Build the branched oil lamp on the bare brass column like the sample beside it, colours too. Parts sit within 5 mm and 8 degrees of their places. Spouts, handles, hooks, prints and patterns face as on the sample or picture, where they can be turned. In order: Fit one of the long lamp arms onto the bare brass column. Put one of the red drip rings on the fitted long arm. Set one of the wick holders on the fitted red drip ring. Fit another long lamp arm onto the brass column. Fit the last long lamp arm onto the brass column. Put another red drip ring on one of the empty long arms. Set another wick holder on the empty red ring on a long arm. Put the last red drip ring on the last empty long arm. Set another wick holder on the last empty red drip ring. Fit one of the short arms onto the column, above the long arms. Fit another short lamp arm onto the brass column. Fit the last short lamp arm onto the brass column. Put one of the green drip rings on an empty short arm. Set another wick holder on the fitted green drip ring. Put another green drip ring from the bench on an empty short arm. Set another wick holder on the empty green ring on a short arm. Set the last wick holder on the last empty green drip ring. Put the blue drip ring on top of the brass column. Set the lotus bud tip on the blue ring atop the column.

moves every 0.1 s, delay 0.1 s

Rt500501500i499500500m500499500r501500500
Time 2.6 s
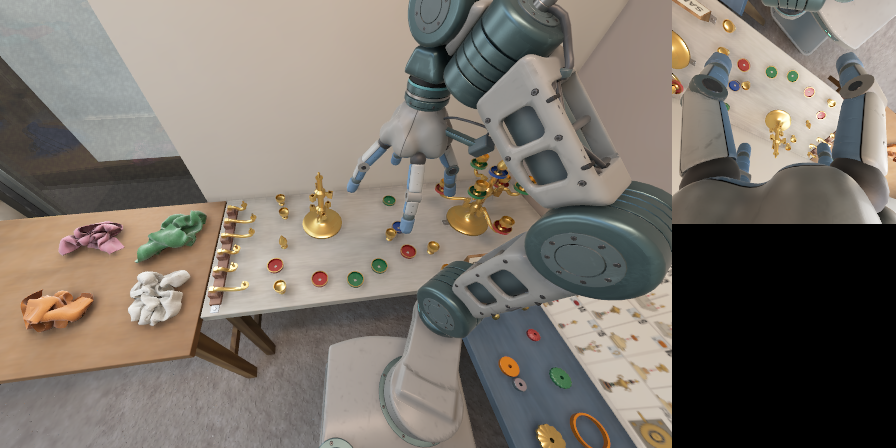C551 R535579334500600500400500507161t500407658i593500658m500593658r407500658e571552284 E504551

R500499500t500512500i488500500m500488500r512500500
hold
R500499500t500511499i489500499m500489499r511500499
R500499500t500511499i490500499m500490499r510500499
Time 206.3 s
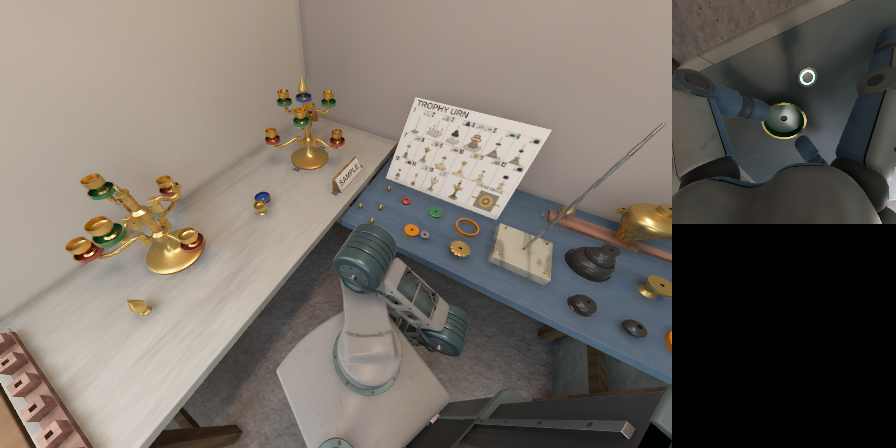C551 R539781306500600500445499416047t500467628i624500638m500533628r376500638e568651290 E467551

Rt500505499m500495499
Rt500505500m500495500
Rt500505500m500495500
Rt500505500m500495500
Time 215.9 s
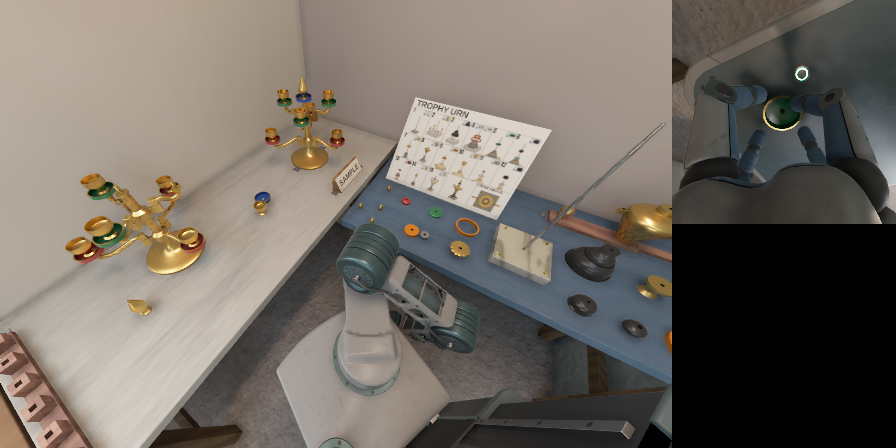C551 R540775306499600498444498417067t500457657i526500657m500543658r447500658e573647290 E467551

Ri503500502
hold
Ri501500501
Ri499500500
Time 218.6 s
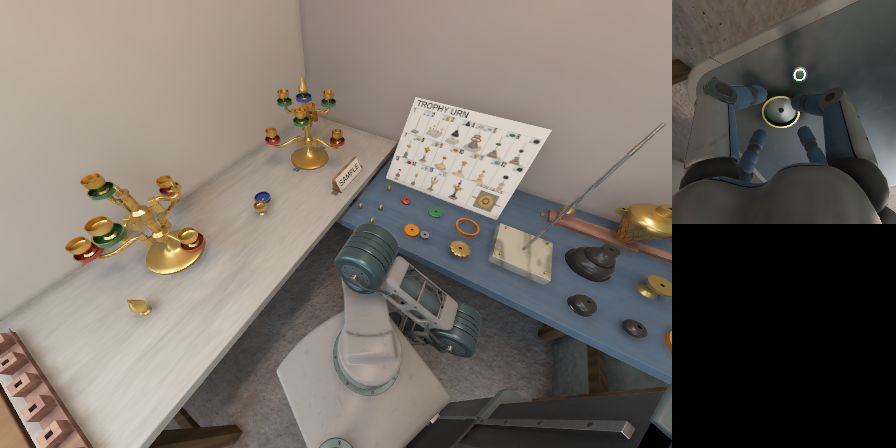C551 R540773306499600499444499417067t500457657i526500657m500543658r448500658e572645288 E467551

R499500501
hold
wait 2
Rt500502500i496500501m500498500
hold
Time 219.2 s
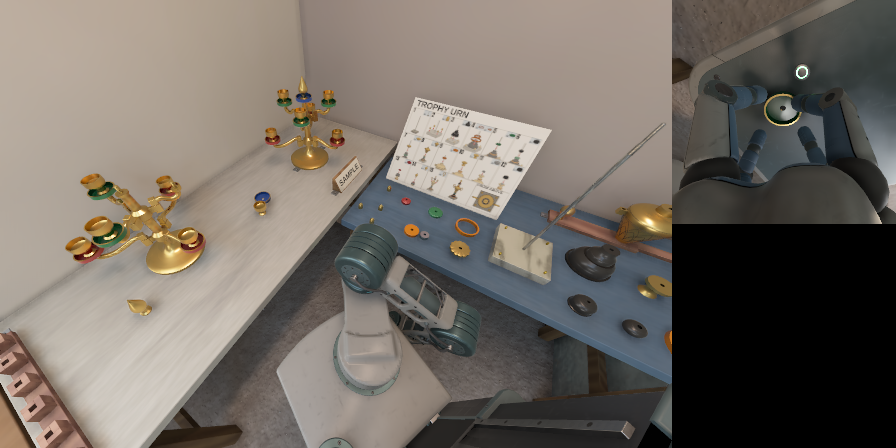C551 R540773306499600499444499417067t500457657i526500657m500543658r448500658e572646289 E467551

Ri496500500
Ri496500499
hold
Ri498500500
hold
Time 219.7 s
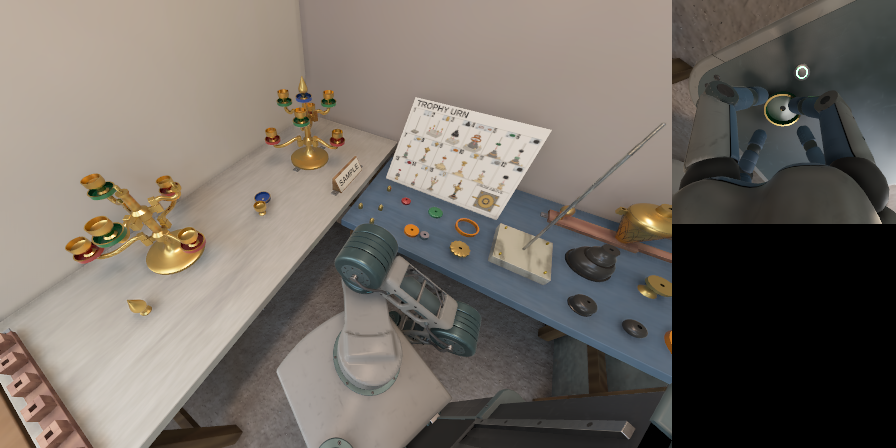C551 R540773306499600499444499417063t500459657i521500657m500541658r448500658e572646289 E467551

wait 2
R499502500
R499504500500499500500
R499504501
R500503501
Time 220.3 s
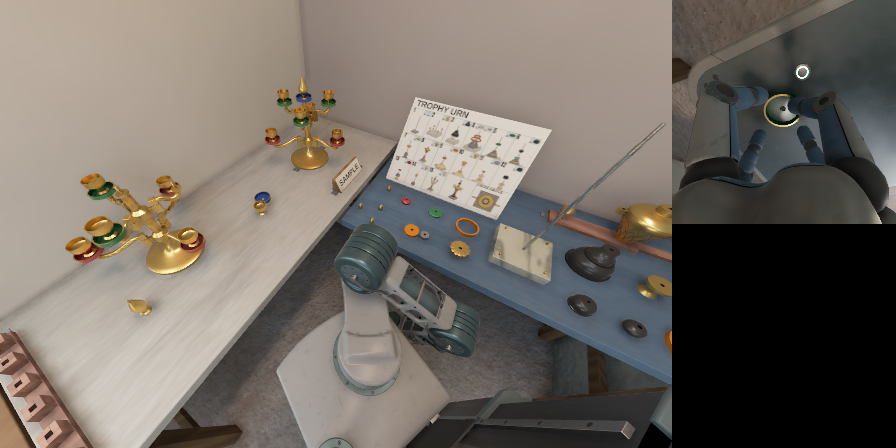C551 R540774306499600499445499417063t500459657i520500658m500541658r448500658e572646289 E467551

R501502499
hold
R502501499i502500500
R502501499i503500501
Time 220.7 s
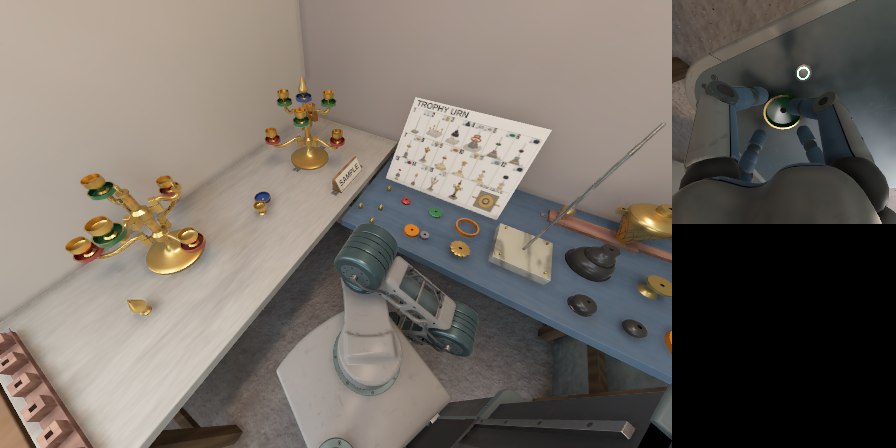C551 R540775306499600499445499416063t500459657i519500657m500541658r448500658e571647289 E467551

R502500499i504500501
Ri505500502
R500500500
hold
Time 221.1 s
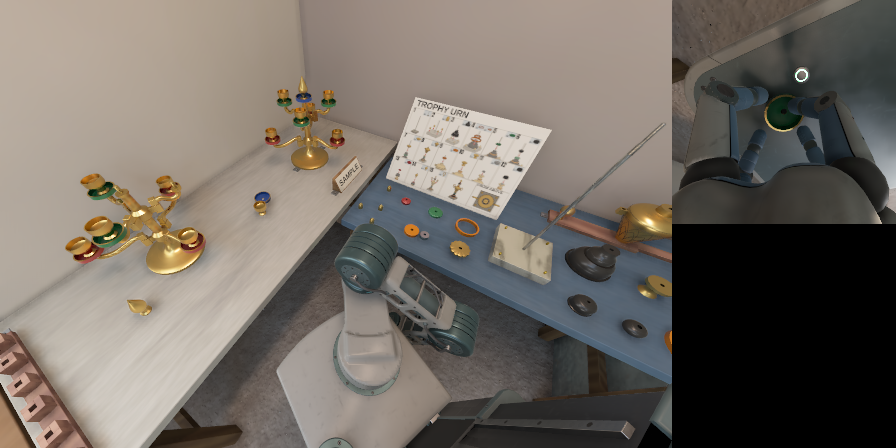C551 R540775306499600499445499416063t500459657i521500658m500541658r448500658e571647289 E467551

Ri501500501
Ri498500500
Ri496500499
Ri494500498
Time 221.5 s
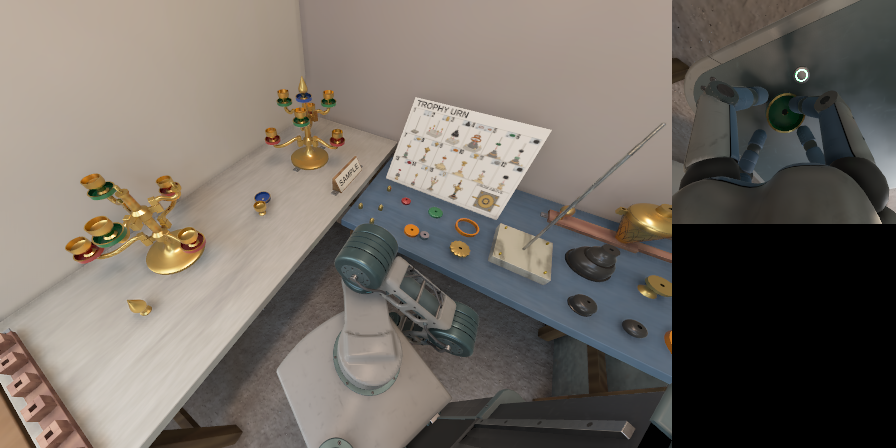C551 R540775306499600499445499416063t500459657i522500658m500541658r448500658e571647289 E467551

Ri495500497
Ri498500498
Ri496500500
Ri496500500
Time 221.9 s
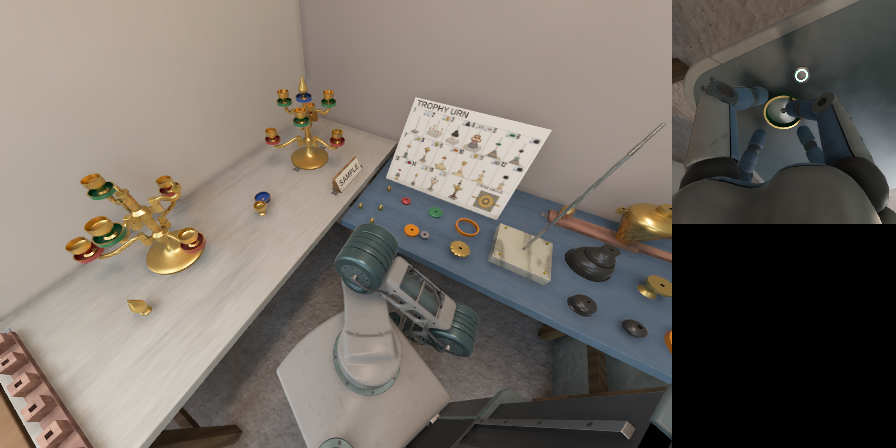C551 R540775306499600499445499416063t500459657i516500656m500541658r448500658e571647289 E467551

Ri496500500
Ri499500501
Ri501500502
hold
hold
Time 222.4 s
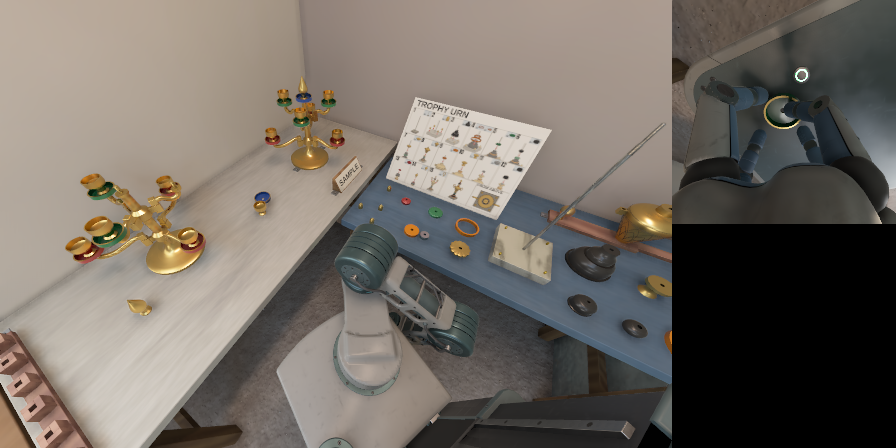C551 R540775306499600499445499416063t500459657i514500658m500541658r448500658e571647289 E467551

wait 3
R501499499
R502498498
R503499498
R503500498
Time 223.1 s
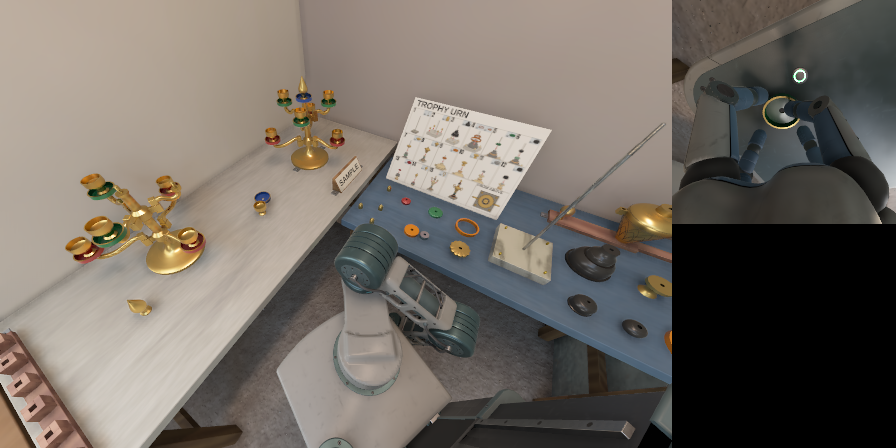C551 R541775305499600499445499416063t500459657i514500658m500541658r448500658e571646288 E467551

R502501498
R502501499
R502502499i502500500
Ri503500500
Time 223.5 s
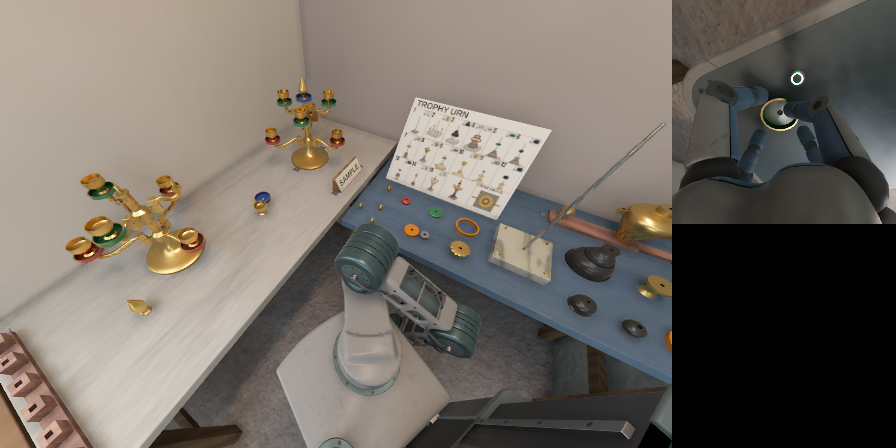C551 R542775305499600499445499416063t500459657i512500657m500541658r448500658e572646288 E467551

Ri504500501
Ri504500501
Ri503500502
Ri501500501
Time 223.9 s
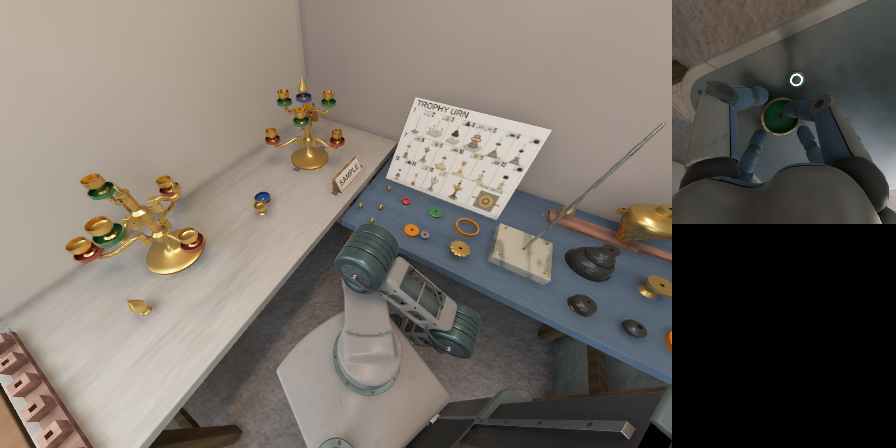C551 R542775305499600499445499416063t500459657i515500657m500541658r448500658e572646288 E467551

Ri498500500
Ri497500500
Ri497500500
hold
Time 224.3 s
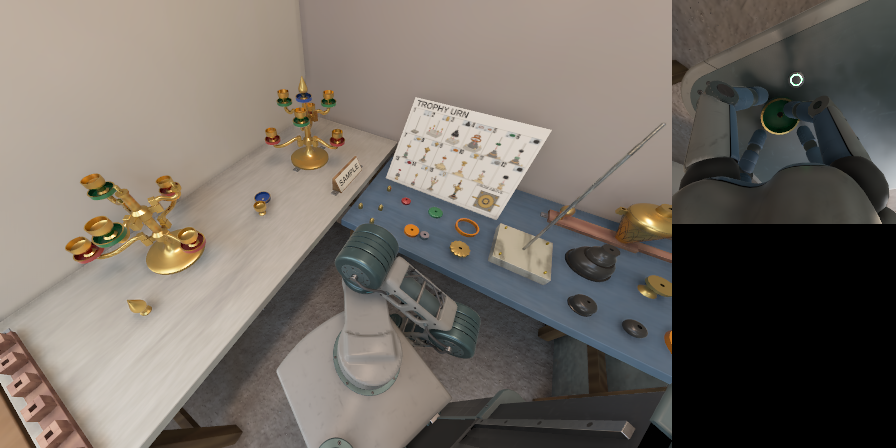C551 R542775305499600499445499416063t500459657i512500657m500541658r448500658e572646288 E467551

Ri502500501
Ri504500501
Ri503500500
Ri503500500
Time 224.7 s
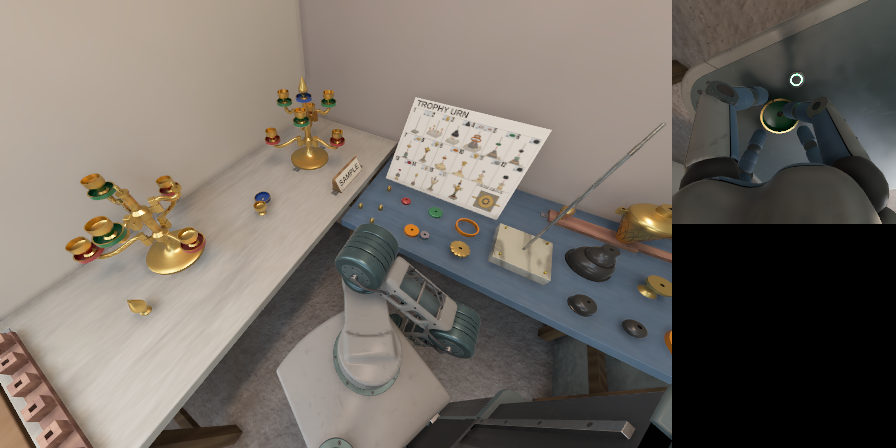C551 R542775305499600499445499416063t500459657i512500657m500541658r448500658e572646288 E467551

Ri503500500
Ri505500502
hold
Ri503500502
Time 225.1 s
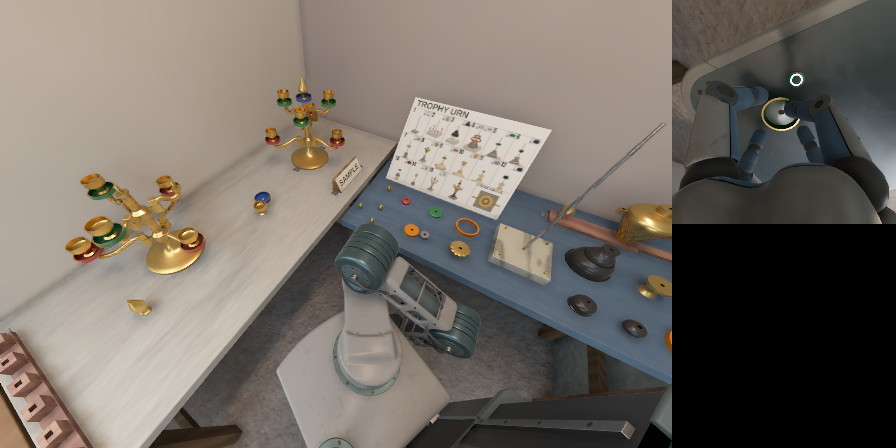C551 R542775305499600499445499416063t500459657i514500657m500541658r448500658e572646288 E467551

Ri501500501
Ri499500501
Ri498500500
Ri498500500
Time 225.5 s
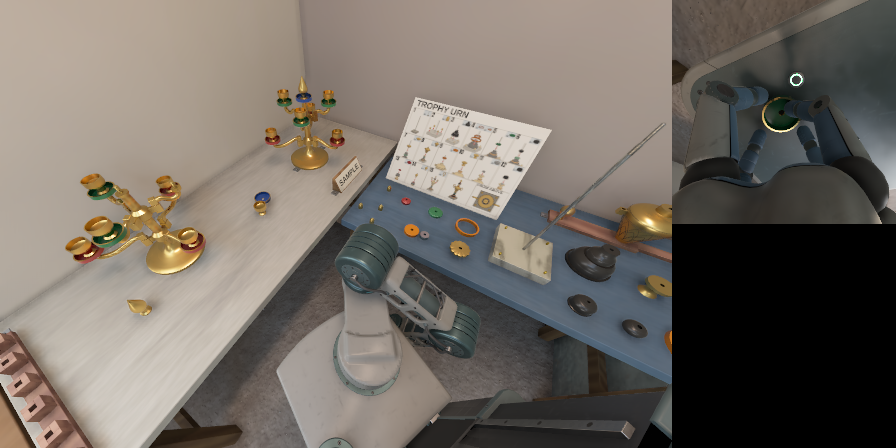C551 R542775305499600499445499416063t500459657i514500658m500541658r448500658e572646288 E467551

hold
Ri501500500
R499499501i503500500
R497497502
R496496502i501500500
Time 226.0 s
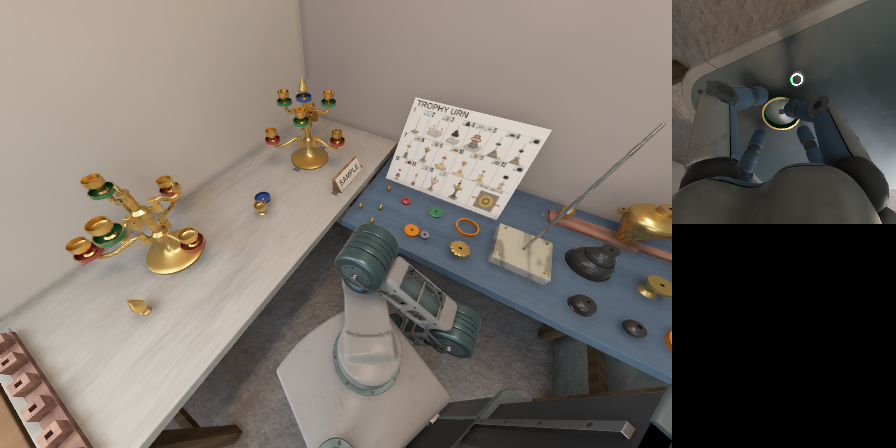C551 R542775305499600499445499416063t500459657i513500657m500541658r448500658e572646288 E467551

R496497502
R497499502
hold
hold
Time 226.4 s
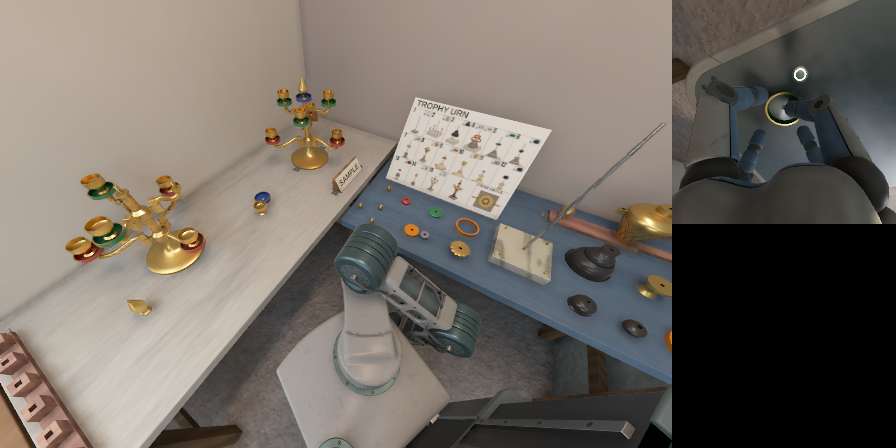C551 R540774306499600499445499416063t500459657i514500657m500541658r448500658e572646288 E467551

hold
Rt500502500i503500500m500498500
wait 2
Ri503500500
Ri503500500
Ri503500500
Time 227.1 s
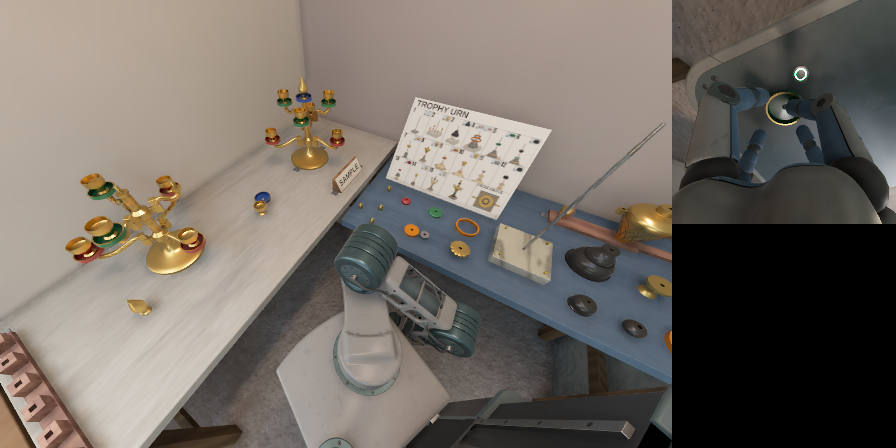C551 R540774306499600499445499416059t500461657i517500657m500539657r448500658e572646288 E467551

hold
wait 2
R501501500
R502502499
R503502499
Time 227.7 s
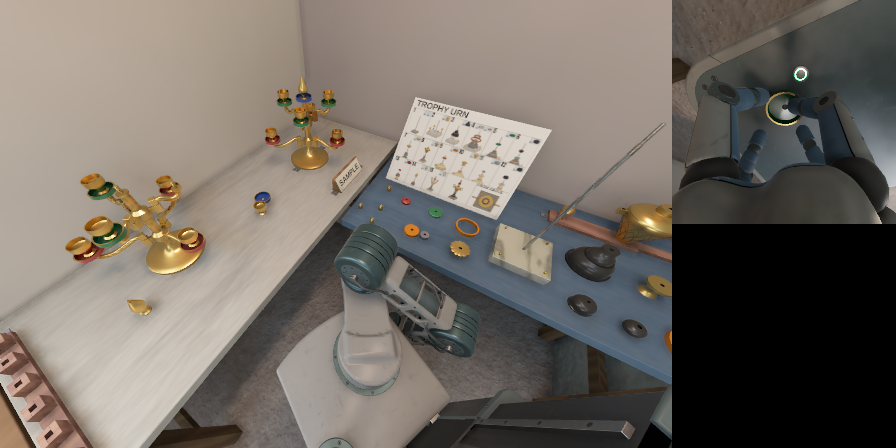C551 R541774306499600499445499416059t500461657i520500657m500539657r448500658e572646289 E467551

R503501498
R503500498
R503500498
R503501498i501500501
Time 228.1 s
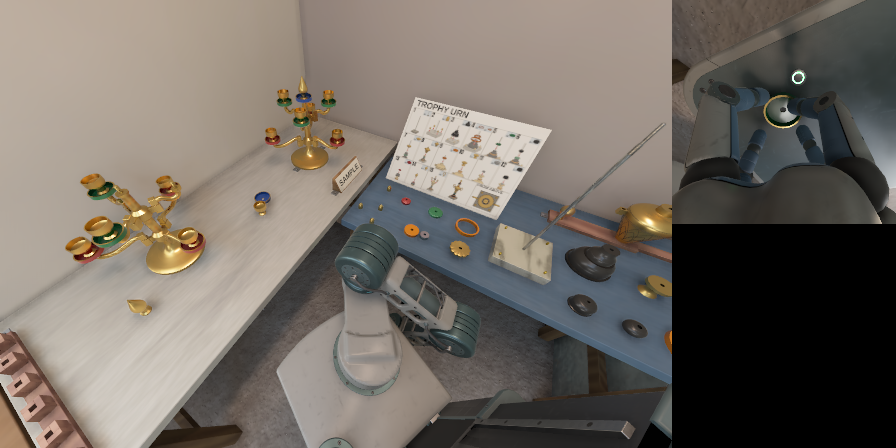C551 R542775305499600499445499416059t500461657i519500657m500539657r448500658e572646288 E467551

R503501498i502500501
R503501498
R502500499i503500502
Ri504500502
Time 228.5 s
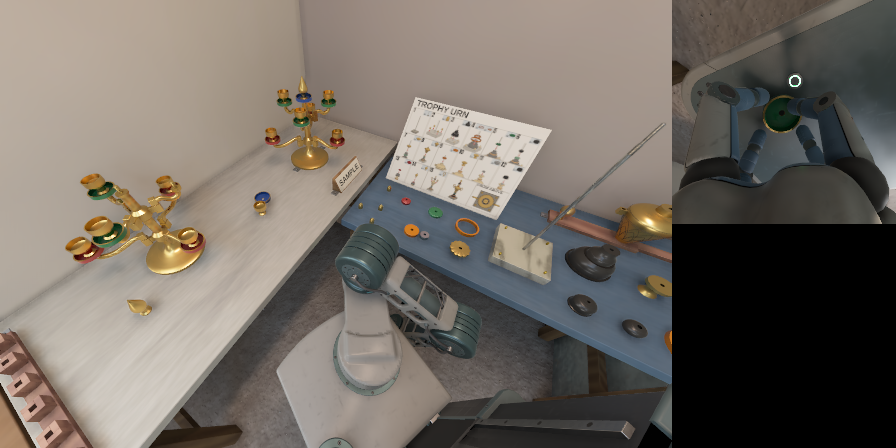C551 R543775304499600499445499416059t500461657i519500657m500539657r448500658e572646288 E467551

R500500500
Ri502500500
Ri501500499
hold
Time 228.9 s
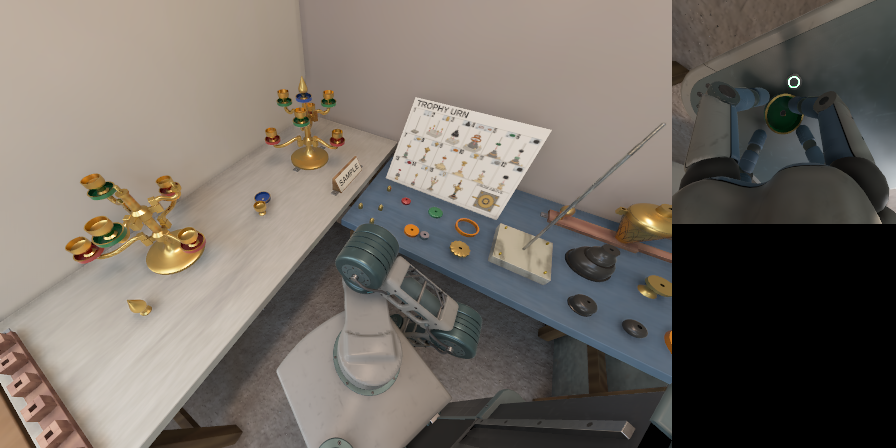C551 R543775304499600499445499416059t500461657i522500659m500539657r448500658e572646288 E467551

Ri499500499
Ri498500499
Ri498500500
Ri498500500
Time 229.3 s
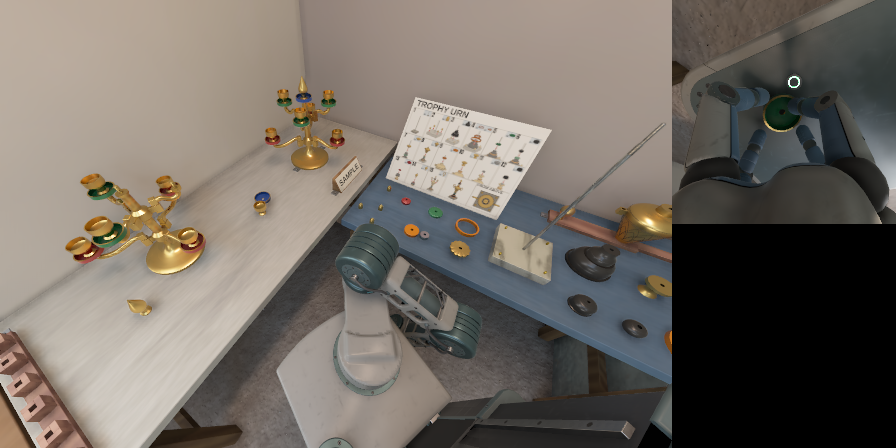C551 R543775304499600499445499416059t500461657i520500657m500539657r448500658e572646288 E467551

Ri498500500
Ri500500501
Rt500505501i502500502m500497501
Ri505500502
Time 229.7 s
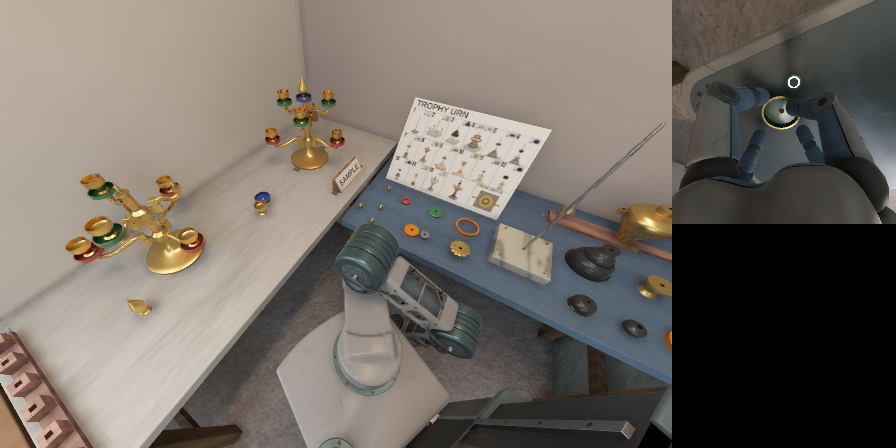C551 R543775304499600499445499416059t500461657i517500656m500539658r448500658e572646288 E467551

Rt500506500i506500502m500497500
Rt500505499m500495499
Rt500506499i506500502
Rt500507499m500496500
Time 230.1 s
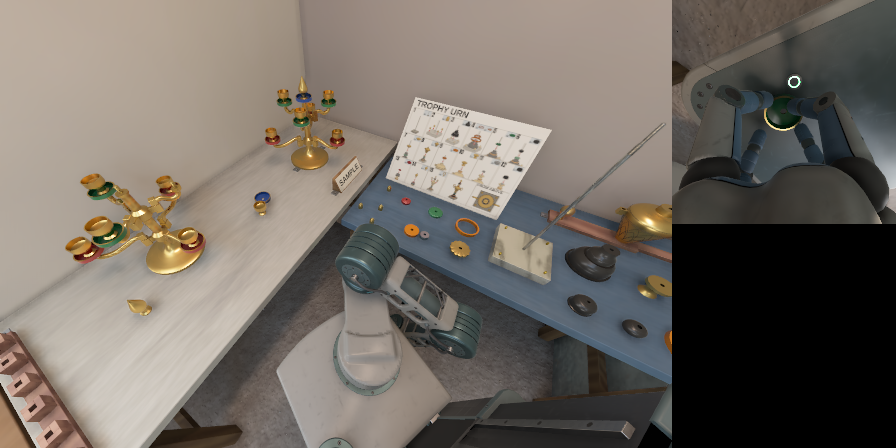C551 R543775304499600499445499416048t500468658i519500657m500535658r448500658e572645288 E467551

Rt500508498m500496500
hold
Rt500501500m500496500
Rt500495501m500496499
hold
